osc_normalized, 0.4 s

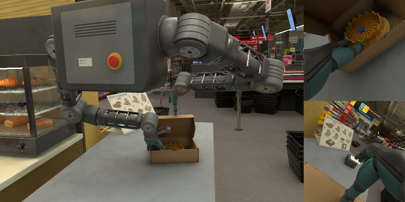R 503 -2 1088, 31 21 -93, 78 50 37, 96, tips 15 -13 123, 21 106 124, 4 107 126, -12 106 122. L 360 42 851, -13 -6 -99, -90 -40 15, 50, tips 68 -86 87, 34 -146 93, 6 -157 97, -24 -149 92. Base. Camera -685 -467 1344, 88 44 -17, 44 -90 -4

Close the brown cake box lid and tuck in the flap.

[0.000, 0.000, 0.000, 0.000, 0.000, 0.000, -1.00, 0.000, 0.000, 0.000, 0.000, 0.000, 0.000, 0.000, 0.000, 0.000, 0.000, 0.000, 0.000, 0.000, -0.001, 0.020, 0.000, 0.000, 0.000, -0.16, -0.002, -0.006, -0.001, 0.000, 0.000, 0.000, 0.001, -0.003, -0.012, 0.003, 0.001, 0.007, 0.000, 0.000, 0.000]
